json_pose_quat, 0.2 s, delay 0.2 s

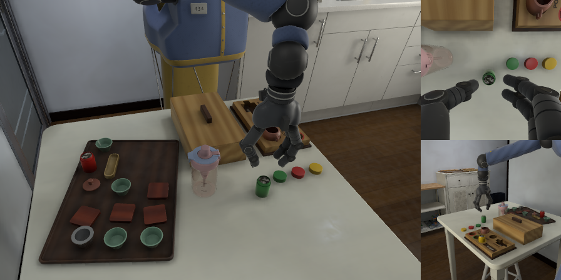R 899 -110 121, -1 1 -100, 10 99 1, 46, tips 0 -35 177, 15 33 179, -15 33 178. Camera 1389 -462 636, -73 29 -62, 34 94 3
{"arm": {"position": [0.899, -0.110, 0.121], "rotation": [0.004, -0.051, -0.999, -0.005], "gripper": 0.046, "thumb": [0.000, -0.035, 0.177], "index": [0.015, 0.033, 0.179], "middle": [-0.015, 0.033, 0.178]}}

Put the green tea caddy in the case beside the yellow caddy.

{"arm": {"position": [0.910, -0.118, 0.086], "rotation": [0.000, -0.051, -0.999, -0.003], "index": [0.015, 0.034, 0.178]}}
